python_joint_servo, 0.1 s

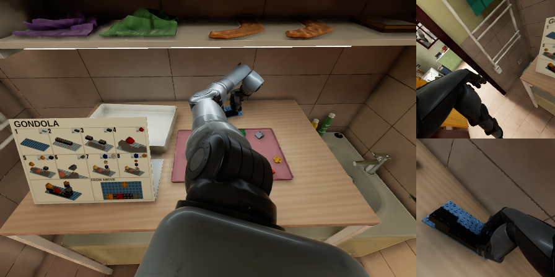R joints 40 64 127 45 -38 -63 -55, 141 -883 54, 2 0 -100, 51 -86 1, 26, tips 16 24 123, 25 66 125, 6 67 124, -14 43 57. L joints 73 58 -46 123 64 -98 72, 552 86 348, 0 0 -100, -100 0 0, 96, tips 17 13 122, 29 -106 123, 6 -107 125, -18 -107 121. Torso joints 676. Base. Head -75 45. Camera 72 -79 594, 19 -69 -70, -96 -27 0
right.servo_j([0.693, 1.111, 2.215, 0.777, -0.668, -1.102, -0.953])
right.gripper.move(0.026)
right.move_thumb(0.016, 0.024, 0.123)
right.move_index(0.025, 0.066, 0.125)
right.move_middle(0.006, 0.067, 0.124)
right.move_ring(-0.014, 0.043, 0.057)
left.servo_j([1.280, 1.018, -0.803, 2.142, 1.116, -1.714, 1.257])
left.gripper.move(0.096)
left.move_thumb(0.017, 0.013, 0.122)
left.move_index(0.029, -0.106, 0.123)
left.move_middle(0.006, -0.107, 0.125)
left.move_ring(-0.018, -0.107, 0.121)
torso.move(0.676)
base.move(0.000, 0.000, 0.000)
head.move(-1.302, 0.779)

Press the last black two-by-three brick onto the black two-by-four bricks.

right.servo_j([0.688, 1.098, 2.203, 0.784, -0.658, -1.094, -0.931])
right.gripper.move(0.011)
right.move_thumb(0.020, 0.051, 0.114)
right.move_index(0.024, 0.050, 0.120)
right.move_middle(0.006, 0.055, 0.120)
right.move_ring(-0.013, 0.042, 0.057)
left.servo_j([1.279, 1.018, -0.803, 2.143, 1.115, -1.713, 1.257])
torso.move(0.677)
